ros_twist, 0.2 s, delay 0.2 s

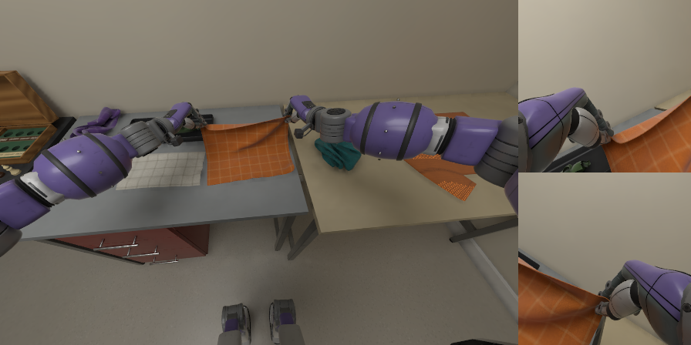R 646 -151 947, 49 21 -85, 84 14 52, 0, tips 18 41 125, 25 50 126, 6 42 122, -10 43 56. L 645 148 947, 45 -42 -79, -83 13 -54, 0, tips 11 -42 124, 21 -45 124, 6 -51 127, -10 -43 55. Base. Head -5 55. Camera 144 -6 1339, 57 -5 -82, -9 -100 0

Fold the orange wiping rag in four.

right_twist: {linear: {x: 0.000, y: 0.000, z: 0.000}, angular: {x: 0.00, y: 0.00, z: 0.00}}
right_gripper: {position: 0.000}
right_thumb: {thumb_x: 0.000, thumb_y: 0.000, thumb_z: 0.000}
right_index: {index_x: 0.000, index_y: 0.000, index_z: 0.000}
right_middle: {middle_x: 0.000, middle_y: 0.000, middle_z: 0.000}
right_ring: {ring_x: 0.000, ring_y: 0.000, ring_z: 0.000}
left_twist: {linear: {x: 0.002, y: 0.000, z: 0.000}, angular: {x: 0.00, y: 0.00, z: 0.00}}
left_gripper: {position: 0.000}
left_thumb: {thumb_x: 0.000, thumb_y: 0.000, thumb_z: 0.000}
left_index: {index_x: 0.000, index_y: 0.000, index_z: 0.000}
left_middle: {middle_x: 0.000, middle_y: 0.000, middle_z: 0.000}
left_ring: {ring_x: 0.000, ring_y: 0.000, ring_z: 0.000}
cmd_vel: {linear: {x: 0.000, y: 0.000}, angular: {z: 0.00}}
head: {pan: 0.00, tilt: 0.00}
